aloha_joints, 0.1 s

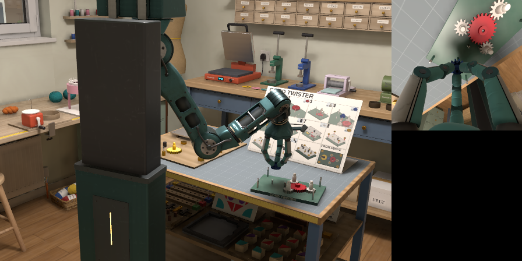R joints 58 23 105 35 -103 135, 360 -329 95, 0 0 -100, -100 -5 0, 11, tips 0 -14 152, 12 7 152, -12 7 152. Torso joints 720. Base. Camera -1104 -643 651, 88 37 -29, 40 -92 2
[1.011, 0.400, 1.828, 0.618, -1.794, 2.355, 0.08, 0.000, -0.014, 0.152, 0.012, 0.007, 0.152, -0.012, 0.007, 0.152, 0.720, 0.000, 0.000, 0.000]

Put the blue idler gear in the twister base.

[1.061, 0.435, 1.699, 0.600, -1.721, 2.300, 0.00, 0.000, 0.000, 0.145, -0.005, -0.006, 0.140, 0.005, -0.005, 0.140, 0.720, 0.000, 0.000, 0.000]
